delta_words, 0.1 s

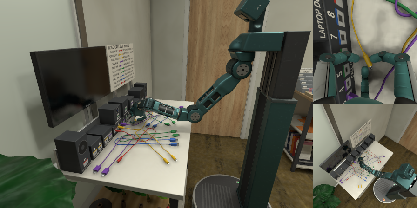R -157 525 1091, -33 86 39, 55 51 -66, 29, tips 0 -23 137, 19 11 136, -20 12 136. Base. Camera 535, 0 35 94, 100 1 0

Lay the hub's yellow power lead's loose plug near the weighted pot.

R down 5 tipaway 0 close 9t500506500i496498500m504497500 B500500500
